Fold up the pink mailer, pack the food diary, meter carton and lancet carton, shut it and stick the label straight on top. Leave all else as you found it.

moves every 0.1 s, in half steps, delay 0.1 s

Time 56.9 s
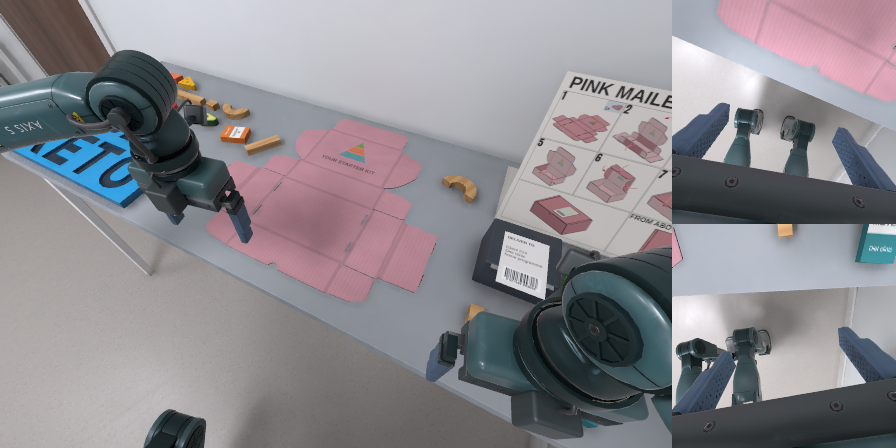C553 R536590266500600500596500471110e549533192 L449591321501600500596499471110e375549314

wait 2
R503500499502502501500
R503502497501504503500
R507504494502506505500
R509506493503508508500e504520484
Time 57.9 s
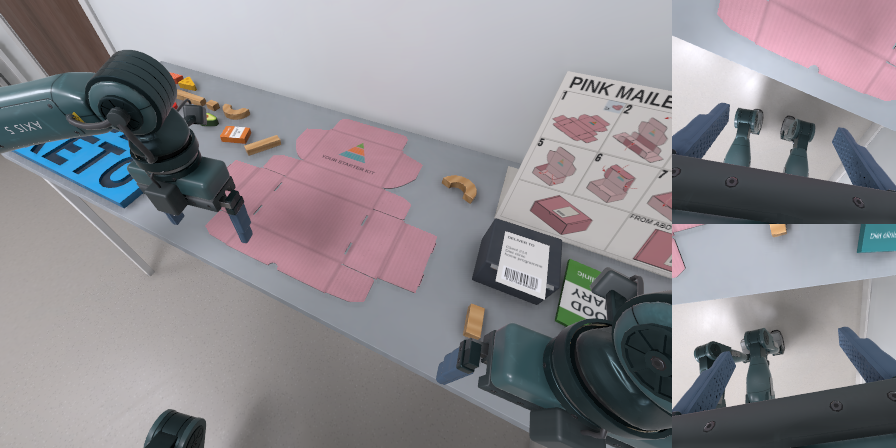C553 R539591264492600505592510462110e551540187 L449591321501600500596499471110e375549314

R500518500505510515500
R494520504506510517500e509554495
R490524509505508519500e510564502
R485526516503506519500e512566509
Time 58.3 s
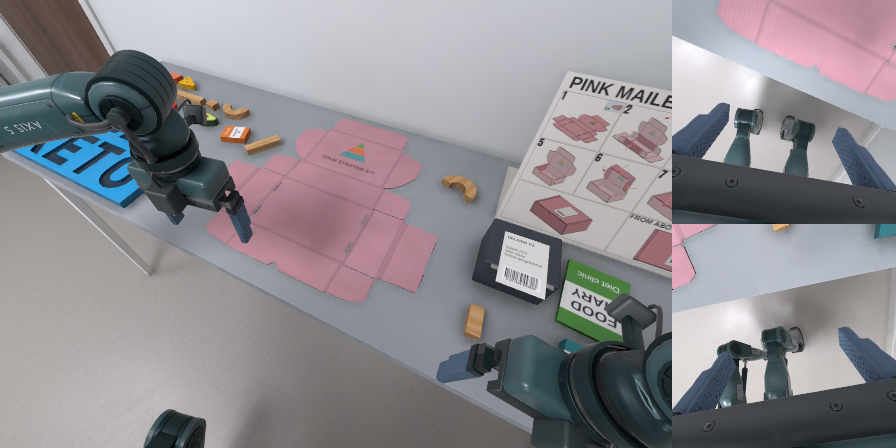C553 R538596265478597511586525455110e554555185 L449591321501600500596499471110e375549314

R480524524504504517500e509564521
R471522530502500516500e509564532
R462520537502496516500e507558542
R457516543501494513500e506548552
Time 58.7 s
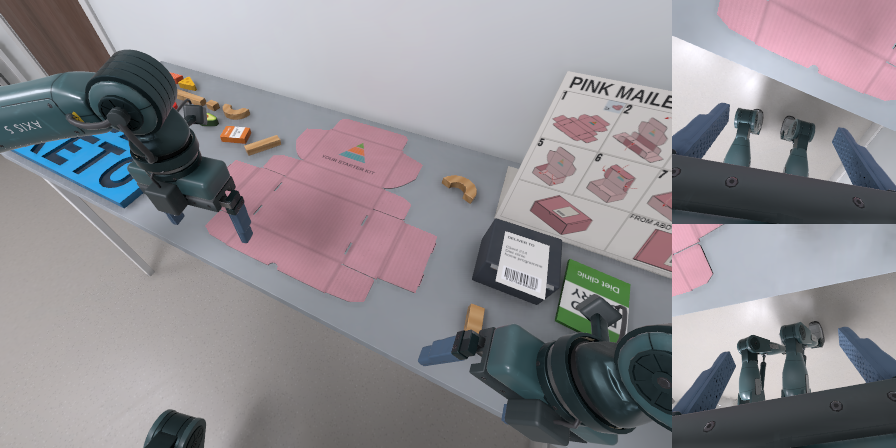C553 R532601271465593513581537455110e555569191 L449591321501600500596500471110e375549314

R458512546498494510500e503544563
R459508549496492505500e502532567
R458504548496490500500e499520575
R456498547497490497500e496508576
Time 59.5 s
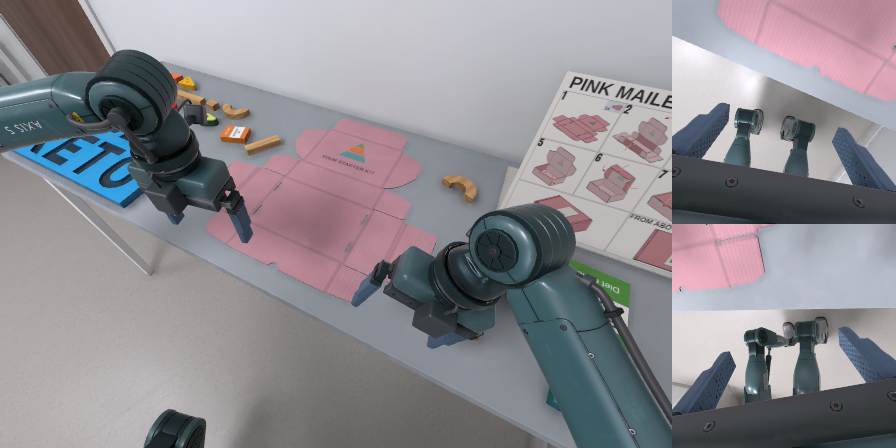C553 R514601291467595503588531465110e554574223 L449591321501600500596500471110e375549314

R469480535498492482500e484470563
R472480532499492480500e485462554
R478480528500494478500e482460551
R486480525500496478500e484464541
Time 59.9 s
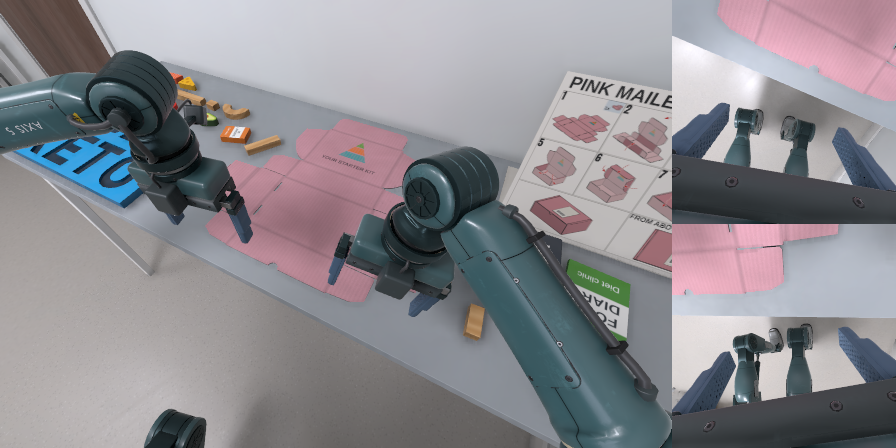C553 R508597298482598499594517470110e550567236 L449591321500600500596500471110e375549314

R492480520501498481500e485464533 Le500494500
R495484517500500483500e485466526
R499484514501500486500e488470521
R498486510501500487500e489476517
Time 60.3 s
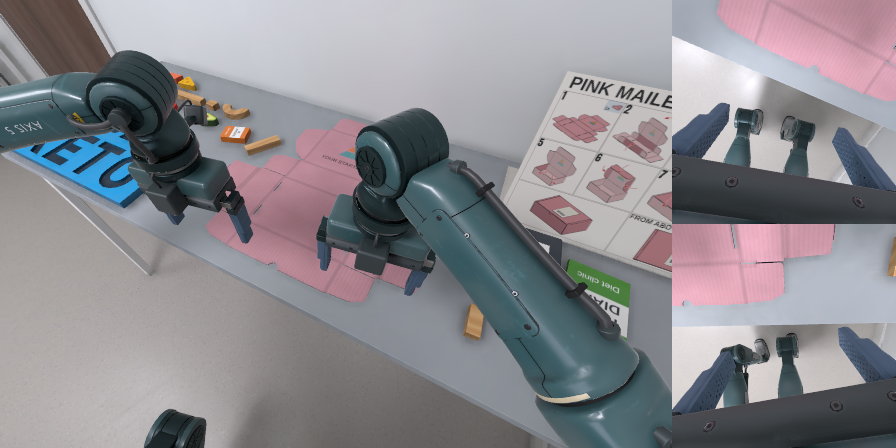C553 R507593303495600500596505471110e547559242 L449591321501600500596500471110e375549314

R500490506502500490500
R500496504
R499498502501500498500
hold
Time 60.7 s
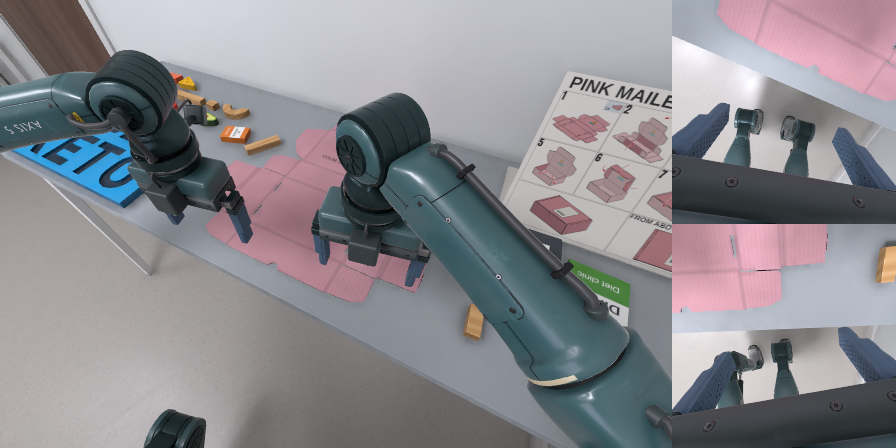C553 R507592304500600500596500471110e546557244 L449591321501600500596500471110e375549314

hold
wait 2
L503500497499500497500
L507500492496498494500
L512502485490496492500
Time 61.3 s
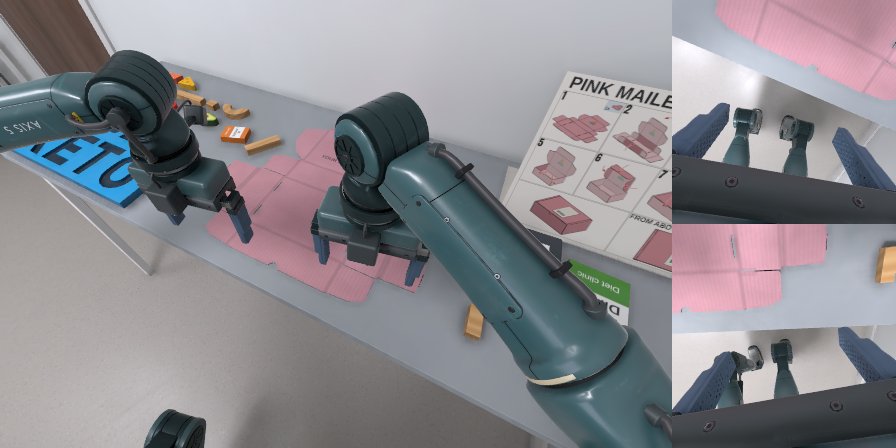C553 R506592304500600500596500471110e546557244 L450591321502600500596498471110e374549314

L517500479487494489500e491502501
L524498473485490483500e489496500
L528496466480488479500e485500500
L533492459473486476500e487504501
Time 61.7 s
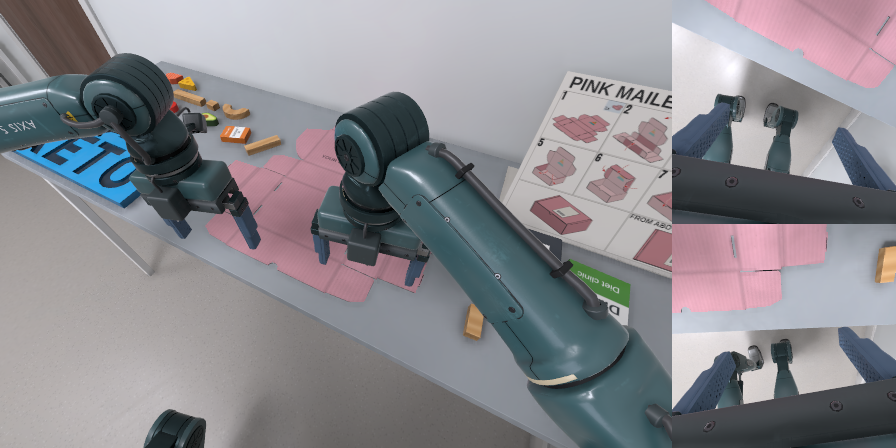C553 R506592303500600500596500471110e546557244 L455590314515598488596483479110e372550314

L540486453469482475500e487506501
L543476450464478471500e482506502
L544466448459474469500e476506501
L544456448453470471500e474508501
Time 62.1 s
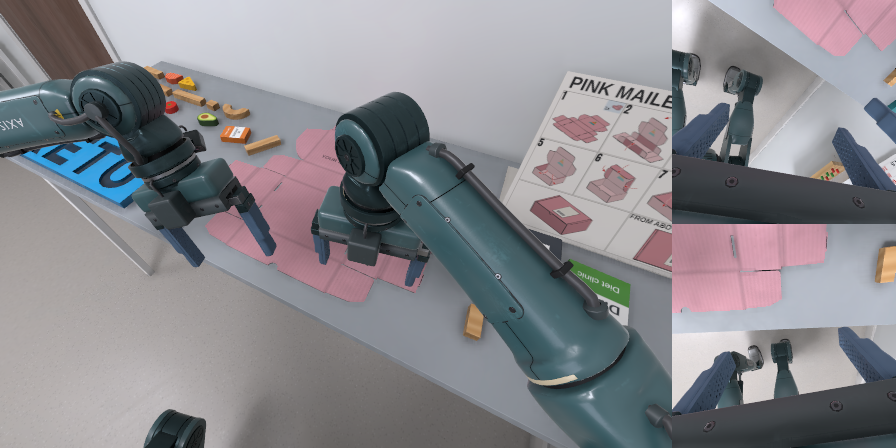C553 R506592304500600500596500471110e546557244 L464585304539586467592460502110e368551315

L547444452447468471500e478506500
L546430458441464470500e478508500
L543420472436460473500e472510500
L538412485430458475500e470512499
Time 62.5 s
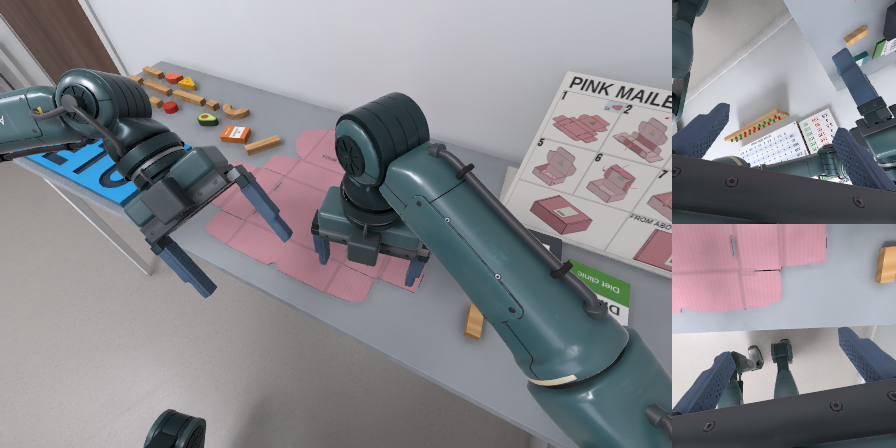C553 R506592304500600500596500471110e546557244 L474570295566556450575453546110e363552315

L534406500423454476500e467510498
L529404520418452479500e471510497
L520406542413452481500e469510497
L511416565409450486500e467512496
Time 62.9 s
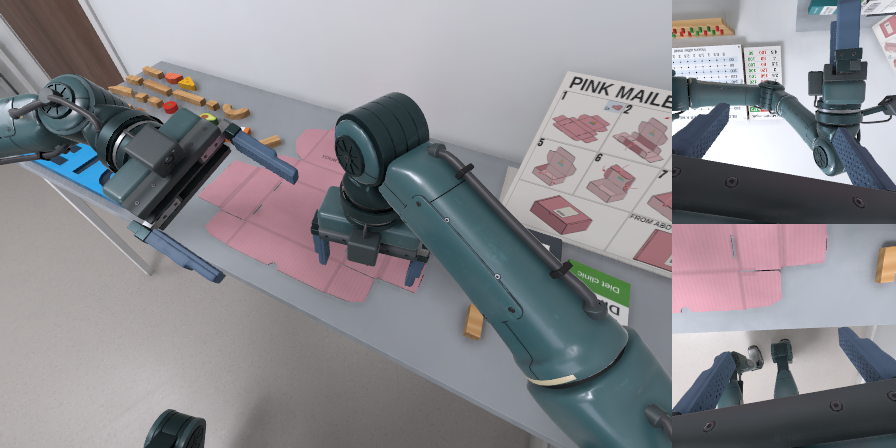C553 R506592304500600500596500471110e546557244 L480550299589513457545486588110e357554314

L501432584406448489500e465514495
L491450600403448490500e470514495
L480474610400448493500e466514493
L470502615399448495500e471512493
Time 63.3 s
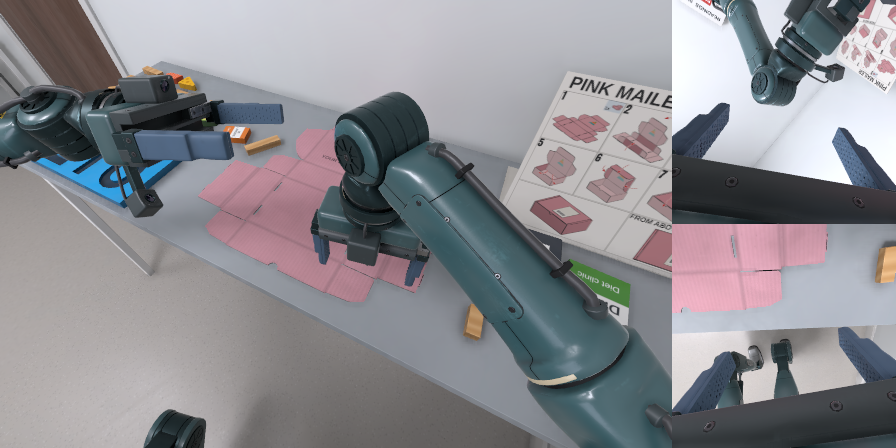C553 R506592304500600500596500471110e546557244 L478539320599488496510553584110e349556313

L460530613398448497500e467510491
L450558607399448501500e471508491
L440576593402448504500e471510491
L434592575405448508500
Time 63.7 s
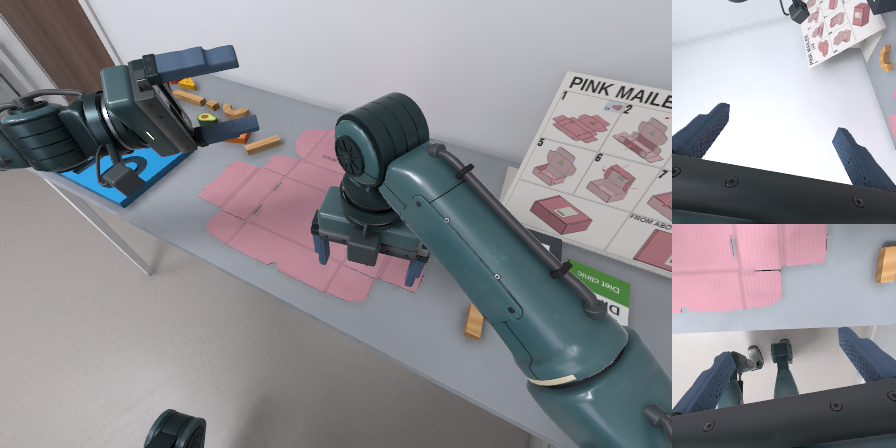C553 R506592304500600500596500471110e546557244 L467550343592502540488597522110e343558311

L429602556408448509500
L429604534412448511500
L428600515418450513500
L429594496424452518500
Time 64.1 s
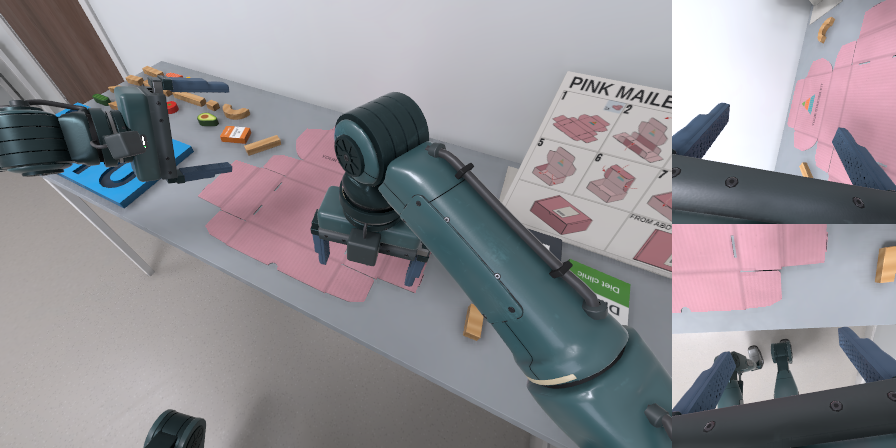C553 R506592304500600500596500471110e546557244 L454569351573538557485590459110e339559310

L431582479430456520500e500500500
L434570466436458520500e504500501
L437558458442462522500e504494501
L442542451446466524500e507492503
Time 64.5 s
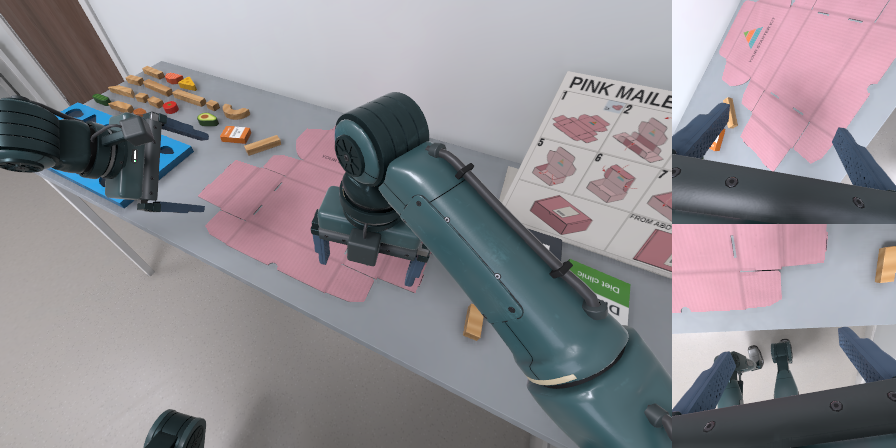C553 R506592304500600500596500471110e546557244 L439587346547574547497555417110e339558309

L447530449452470524500e511496504
L451520449458474524500
L454512448463476524500
L459504452468480522500
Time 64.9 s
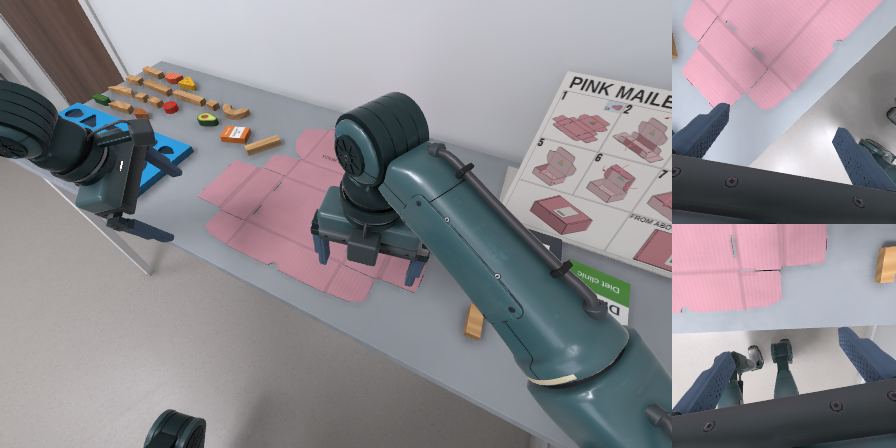C553 R506592304500600500596500471110e546557244 L427593334524594525510523403110e340557310

L463500458472484521500
L468498462477488519500
L472496468481490516500e507502503
L478494474484492513500
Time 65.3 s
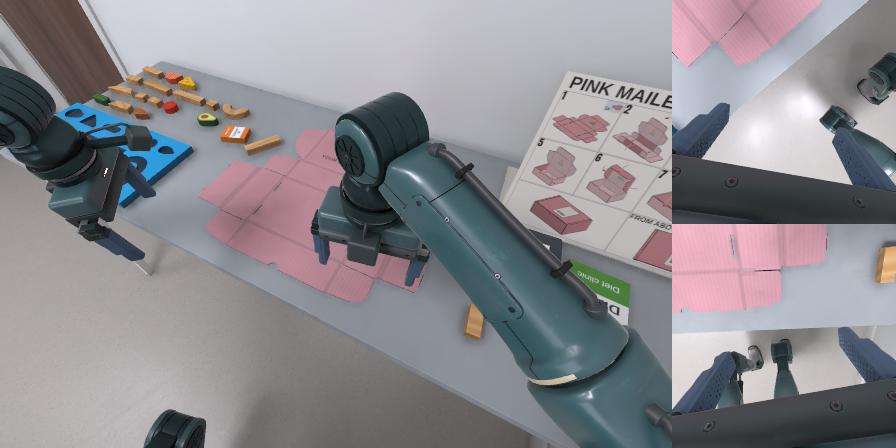C553 R506592303500600500596500471110e546557244 L418593324506600506520505402110e342555310

L484494481489496511500
L488496487493498508500
L494498493
L498500499
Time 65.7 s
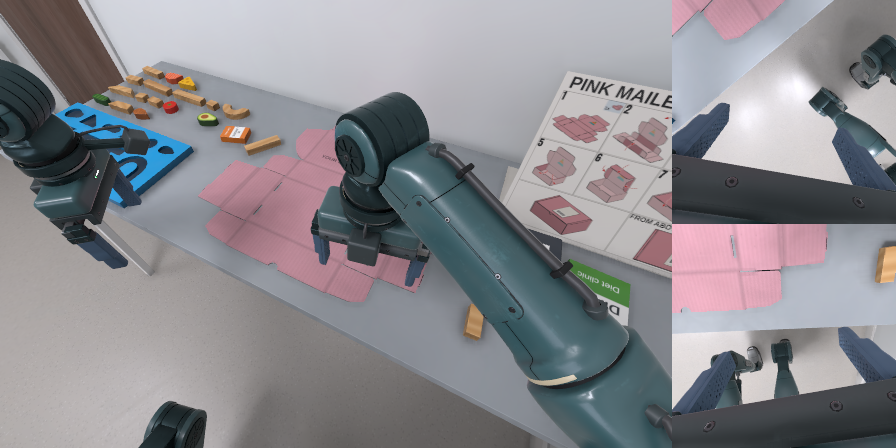C553 R506592304500600500596500471110e546557244 L415592321500600500522500403110e342555310

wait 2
B502500499
B510502495
B523506487
B537509479
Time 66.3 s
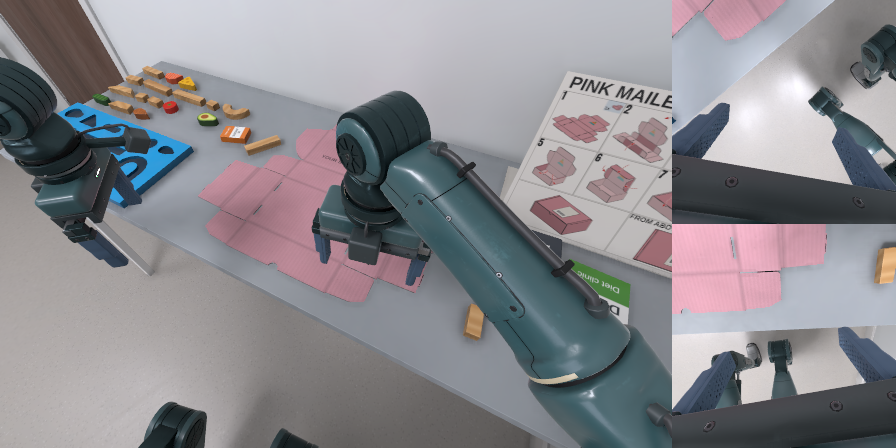C553 R507592304500600501596500470110e546557244 L416592322500600500522500402110e343555312

B548510474
B555511470
B558512469
B555512470
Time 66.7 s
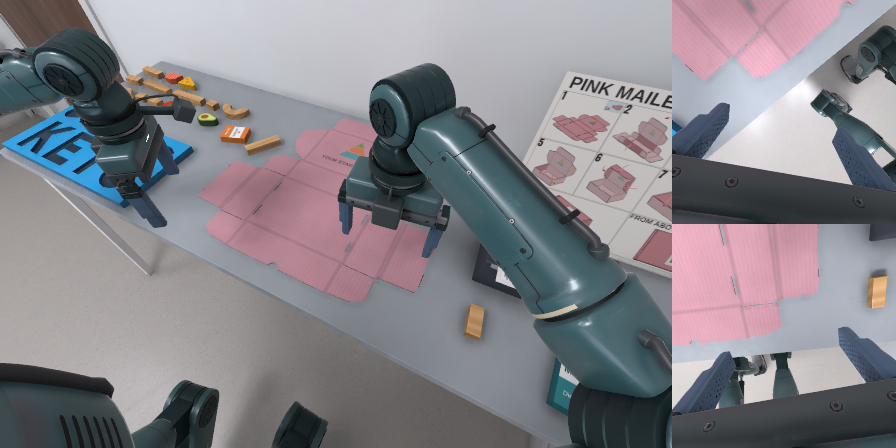C553 R518592320500600501593500462110e552557258 L429592346500600500513500401110e357555346

B549510473
B539508478
B526506485
B511503493
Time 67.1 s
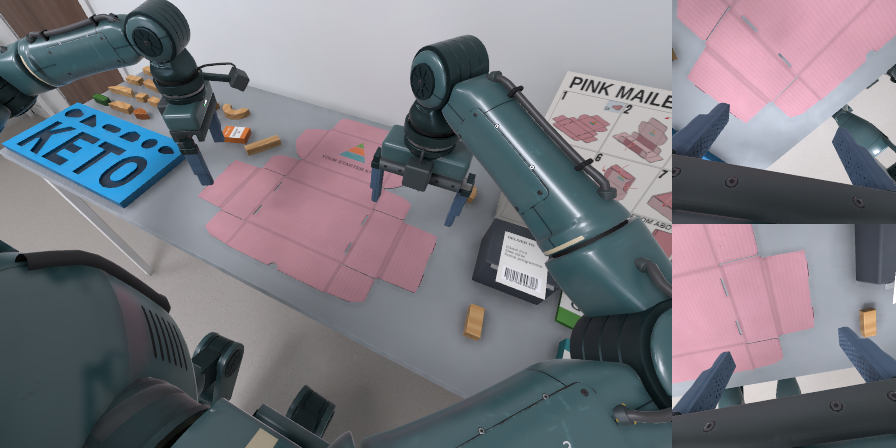C553 R528592333500600500589500455110e557557267 L441592366500600500505500400110e368555369

hold
R499498497500500500500
R500500500
hold
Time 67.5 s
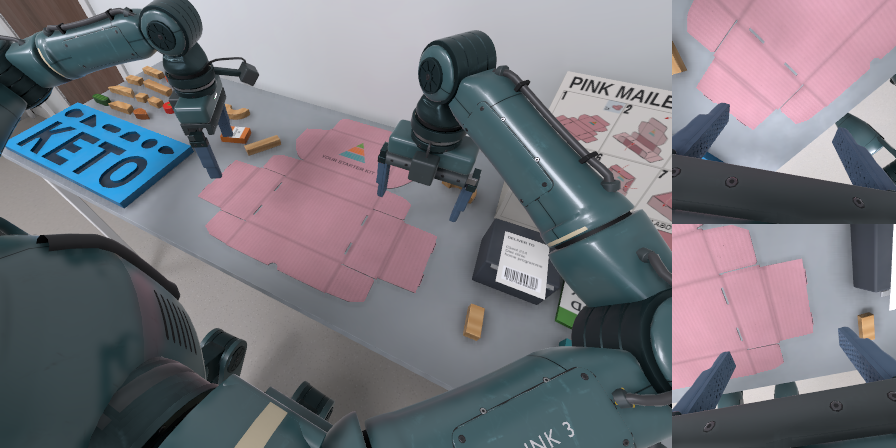C553 R529592333500600500589500454110e557557267 L442592366500600500505500400110e368555369

hold
R472524528500500500460 L510520469500510500460
R443546557 L519540441500522500460
R432556570 L523548431500526500460
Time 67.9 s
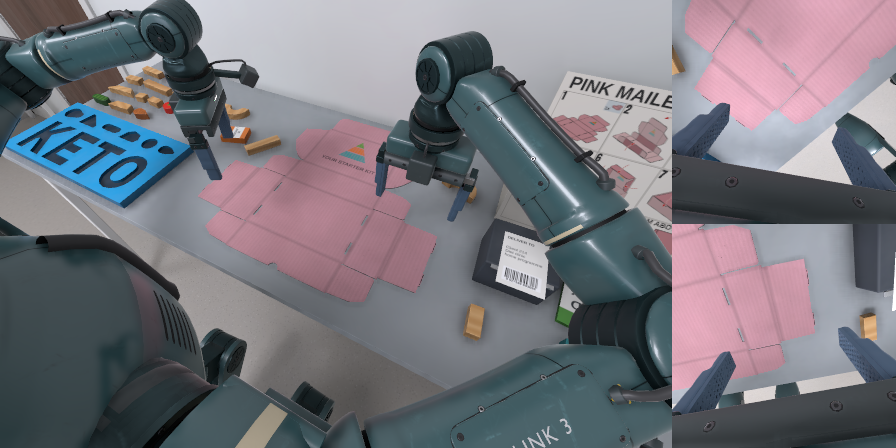C553 R524596337500600500589500455104e554559274 L444595362500600500499500400101e370557369

R434554569 L521544429500524500460
R434554569 L522544427500524500460
R434556569503502499500e451518569 L523546430498524499460
R436558565e445516562 L523546431500524500460
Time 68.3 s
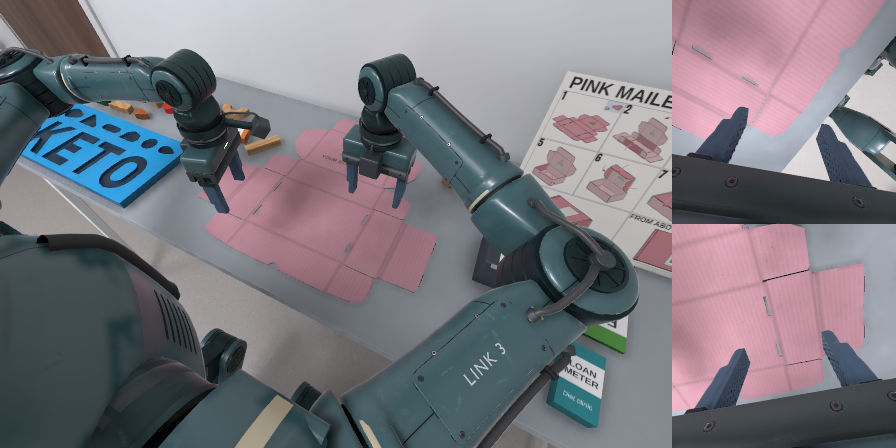C553 R510607353500600499589500454070e544563290 L448605346500600500481500402065e379561371

R440562560 L523546431500524500460
R457568543 L523552436500526500460
R477572525 L522558444498524499460
R492560510 L519560462498520499467
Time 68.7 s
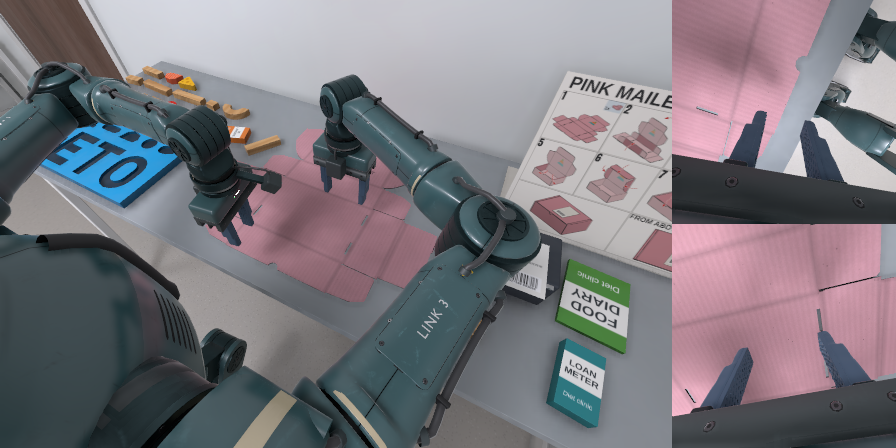C553 R499622364500600500589500454070e535570300 L453616332500600501462501407029e390567370

R499542504 L517558479500514500500
R502522501 L514546491500506500500e519520495
L510532495e510512497
L503516497e503508499
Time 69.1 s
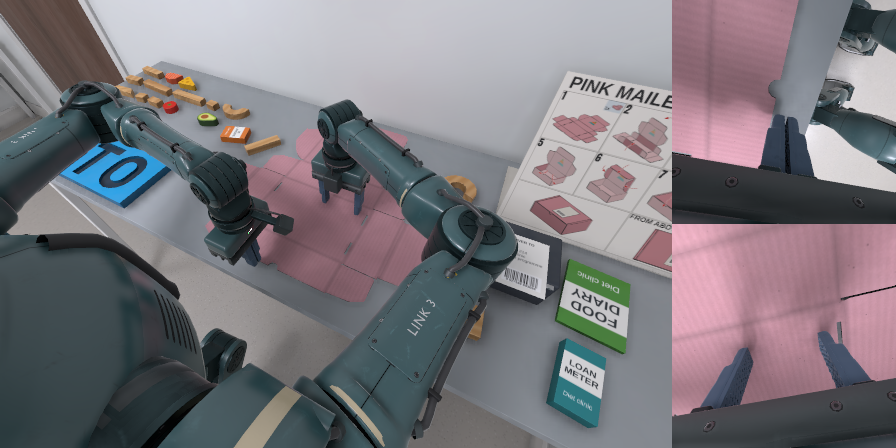C553 R498630365500600500589500454070e534573300 L457628328500600500455500411000e394572369

Le500502500
hold
hold
R504514500 L498504499
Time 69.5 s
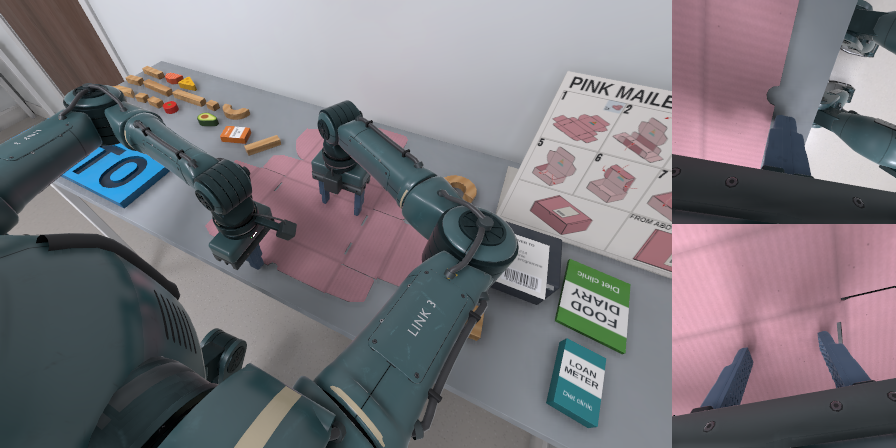C553 R498630365500600500589500454070e534573299 L457629327500600500455500411000e394573369

R507528498498502499500 L496508499500502500500
R505530498 L498512499
R501526496 L500514500
R501532496 L500514500
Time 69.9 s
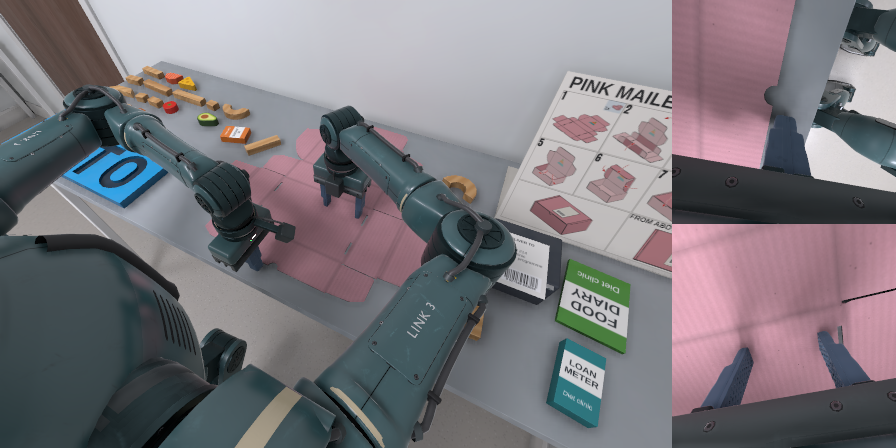C553 R499632365499600501588501453070e535575299 L457631327500600500454500411000e394574369

R500536494 L500512500
hold
hold
L501506503
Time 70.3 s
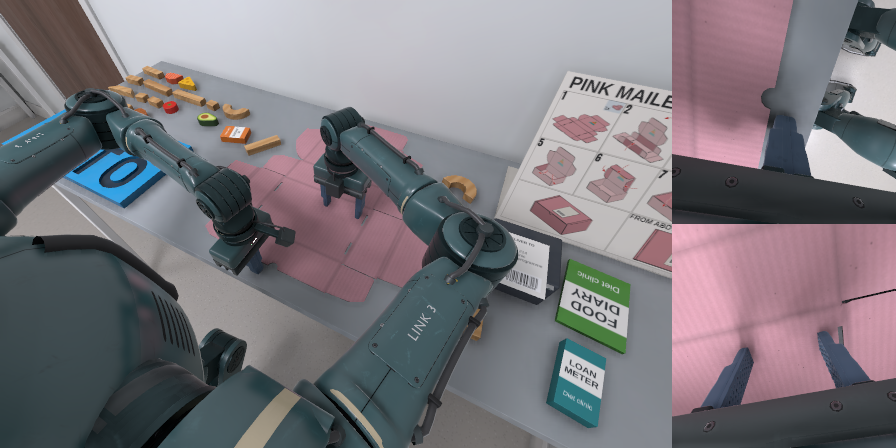C553 R499632365499600501588501453070e535575299 L457633327500600500454501411000e394575369

L501508503
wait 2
L506508513
L511508521499498502500
L512510524
L510508519
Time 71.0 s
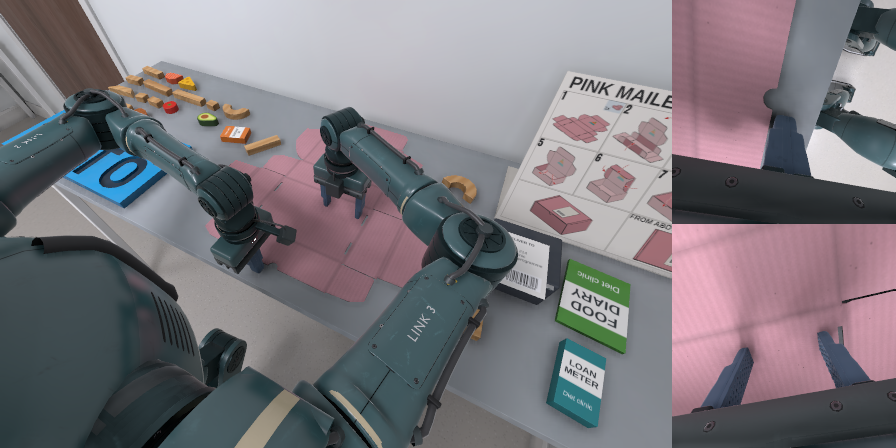C553 R499632365499600502588501453070e535575299 L457633328499600499454499411000e394575369

L507502516
L506496513
L508486514
L508478514
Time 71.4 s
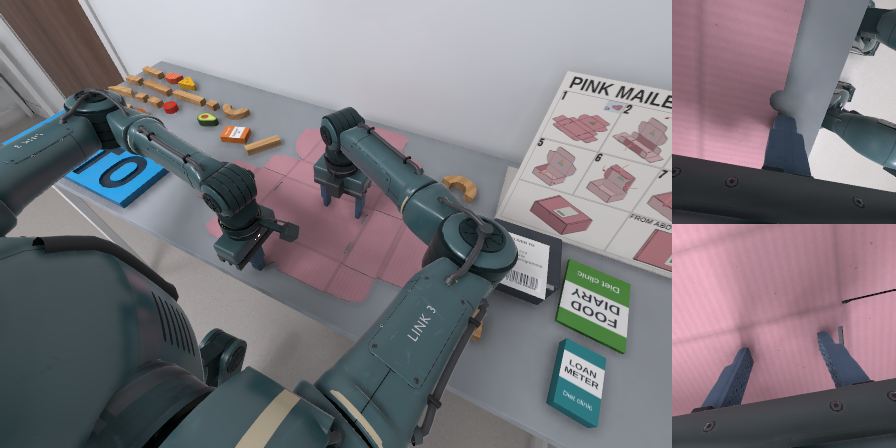C553 R499632365499600502588501453069e535575299 L457632329499600499454499411000e394574369

L509472516
L510468519
L513468522
R500536494 L516468526
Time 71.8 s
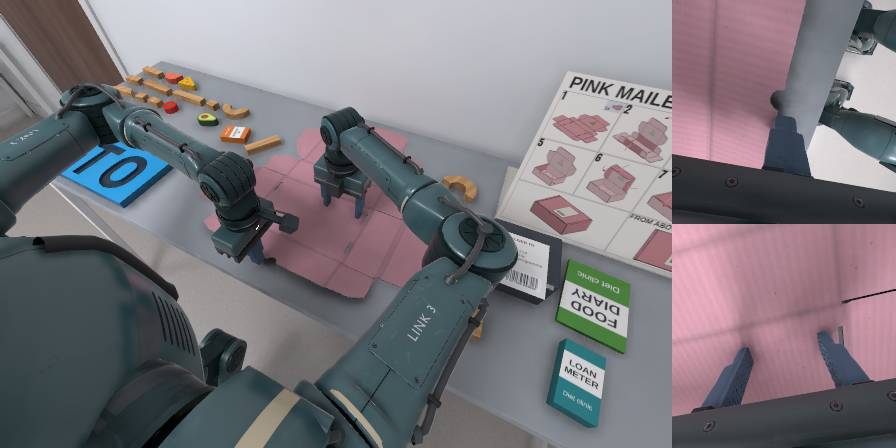C553 R499632365499600502588501453069e535575299 L458626330498600499454498411000e394571369

L518468531
L513476527
L481500503
L445524481
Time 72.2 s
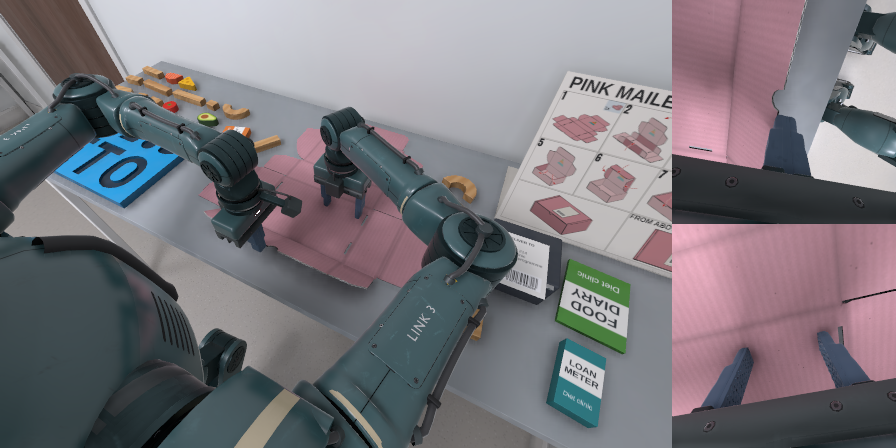C553 R499632365499600502588501453069e535575299 L459621333499600499454498411000e394568370

L432538488
L443542508
L466544517
L485540516
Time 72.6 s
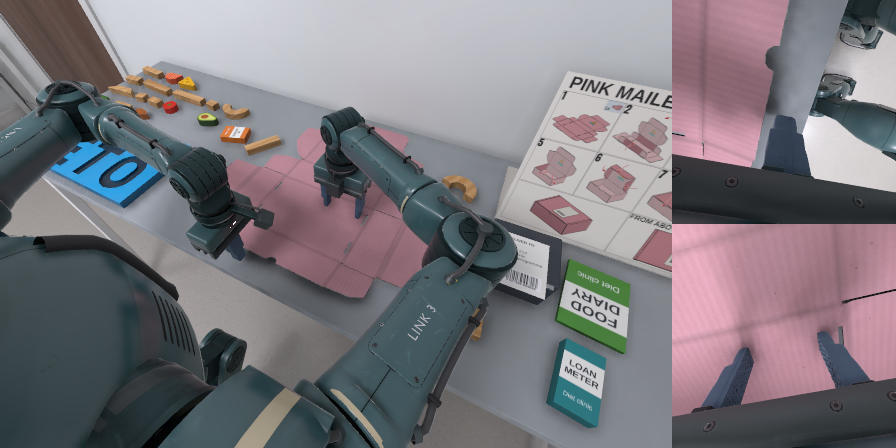C553 R499632365499600501588501452069e535575299 L447627331500600500455500411000e382572370

L498526516
L506510517e497496501
L510502519
L510498519
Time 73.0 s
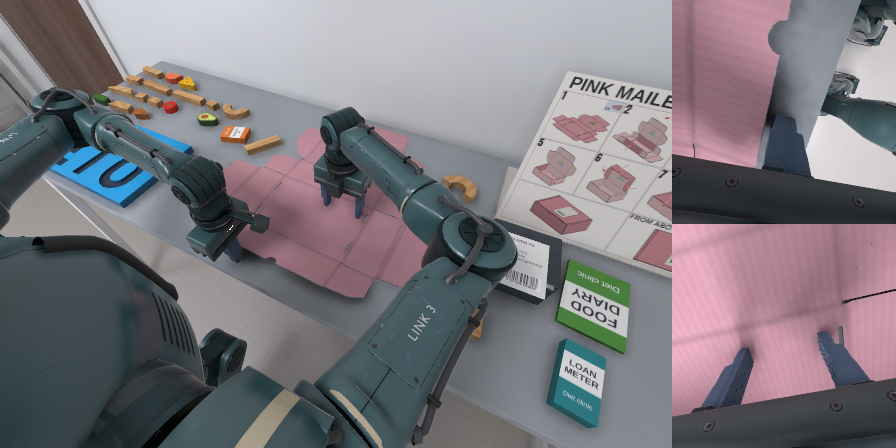C553 R499632365499600502588501452069e535575299 L445633334500600500454500411000e379574370

L509482516
L511468517
L512464524500500500500
L515468527
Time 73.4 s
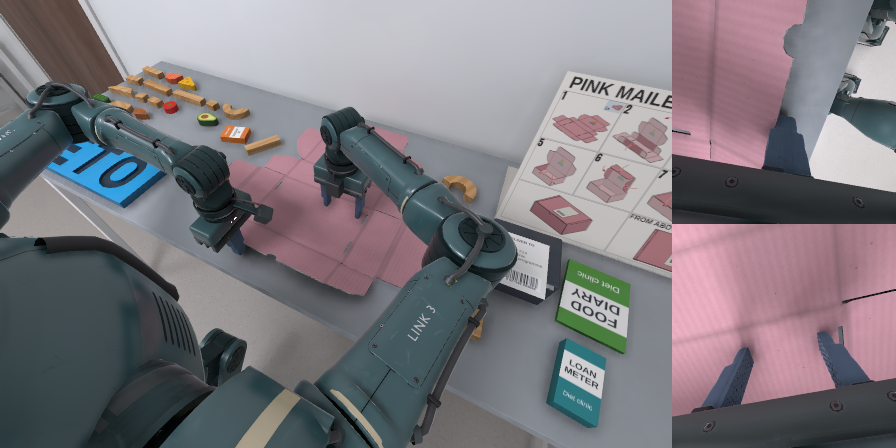C553 R499632365499600501588501452069e535575299 L447628337499600500454500411000e379571370

L518470535
L521472540
L526476549
L529482557
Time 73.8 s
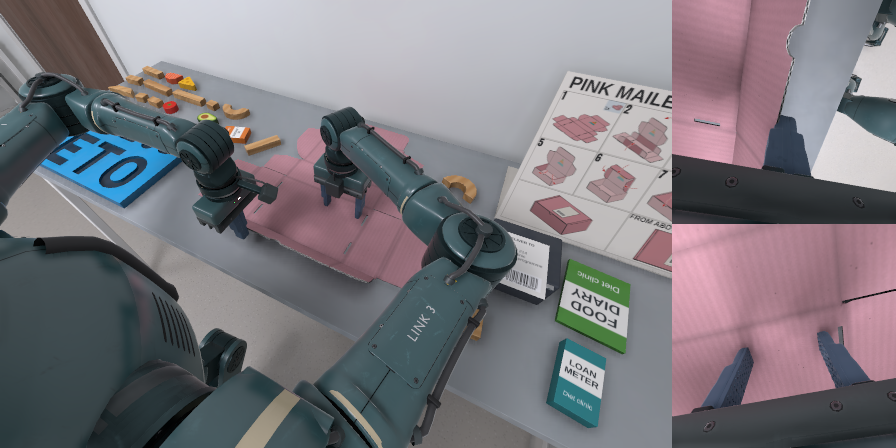C553 R499632365499600502588501452069e535575299 L450621343499600499454499411000e380567371

L529494557
L527508551
L524518548
L523526546
